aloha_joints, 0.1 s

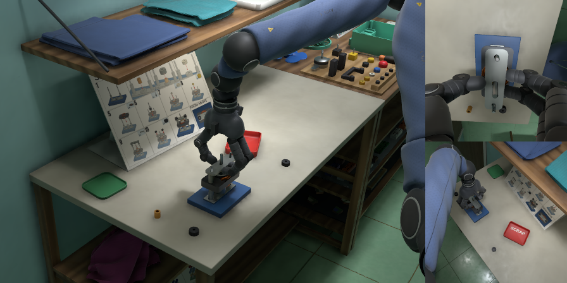R joints 7 131 -10 122 -65 32 -18, 490 -605 101, 1 0 -100, -79 61 -1, 27, tips 0 -27 158, 15 22 160, -15 22 160. Torso joints 371. Base. Camera 592 629 904, -5 -86 -50, -100 4 3
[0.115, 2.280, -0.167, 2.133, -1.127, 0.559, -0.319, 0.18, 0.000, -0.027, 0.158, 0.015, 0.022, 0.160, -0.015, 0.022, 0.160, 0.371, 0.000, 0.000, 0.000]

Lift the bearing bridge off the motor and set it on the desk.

[0.117, 2.285, -0.164, 2.129, -1.130, 0.568, -0.322, 0.08, 0.000, -0.020, 0.155, 0.015, 0.015, 0.157, -0.015, 0.015, 0.157, 0.371, 0.000, 0.000, 0.000]
